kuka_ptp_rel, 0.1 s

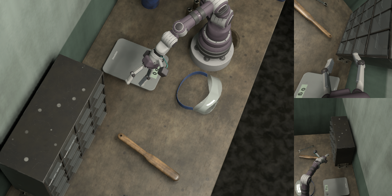R joints -37 20 -23 94 -6 24 -67, 375 129 233, 66 19 -73, 75 -6 66, 52. Camera 675 831 1676, -19 -39 -90, -93 37 4

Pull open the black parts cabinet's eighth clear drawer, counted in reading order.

PTP_REL {A1 -3.79, A2 3.39, A3 -2.12, A4 -0.66, A5 3.91, A6 -2.44, A7 2.13}
GRIP(45.7)
